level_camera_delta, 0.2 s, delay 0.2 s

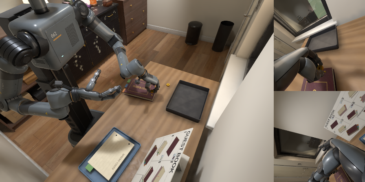R -147 448 484, 65 -21 73, 74 38 -55, 96, tips 17 -13 122, 29 106 123, 6 107 125, -18 107 121. L 61 734 674, -3 100 -2, -99 -4 -10, 14, tips 16 -33 123, 25 -63 124, 6 -63 125, -14 -43 56. Camera 812, -4 73 68, 100 5 0

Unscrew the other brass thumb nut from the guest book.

R500500500 L492512425500500500487t506467484i499518493m500518491r500500500
